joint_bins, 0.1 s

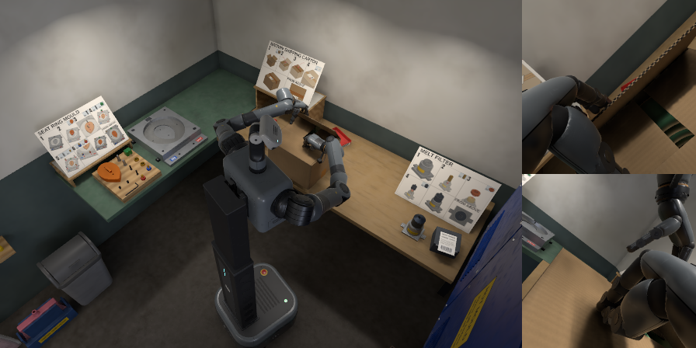R joints 62 6 -57 56 120 -42 -73, 545 265 222, -4 57 -82, -8 81 58, 0, tips 15 46 120, 24 52 125, 6 53 126, -13 51 120. L joints 15 62 -8 109 48 -73 31, 597 396 313, 2 0 -100, -100 -8 -2, 96, tips 17 13 122, 29 -102 125, 6 -107 125, -18 -107 121. Torso joints 835. Base. Camera -487 -825 1694, 36 55 -75, 82 -57 -2

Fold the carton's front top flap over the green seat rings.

128 128 128 127 128 128 128 0 129 134 126 128 125 127 128 126 128 128 127 128 121 127 127 132 122 130 131 255 128 128 128 127 127 127 128 128 128 128 128 128 128 128 128 128
